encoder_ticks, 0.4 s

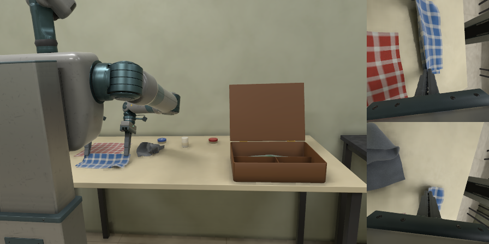R joints 71 12 -86 68 -85 97 -34, 574 -34 44, -45 1 -89, -89 -1 45, 2. L joints 78 29 -99 77 -76 90 -43, 572 189 44, -45 -2 -89, -89 0 45, 3. Torso joints 752. Base. Camera -785 -544 535, 96 14 -23, 13 -99 -4
2853,2185,1072,2820,1077,3154,1661,2,2936,2377,917,2921,1181,3069,1558,3,752,0,0,2048

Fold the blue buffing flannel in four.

2838,2117,1066,2629,1103,3197,1545,3,2905,2309,913,2755,1215,3130,1461,3,752,0,0,2048
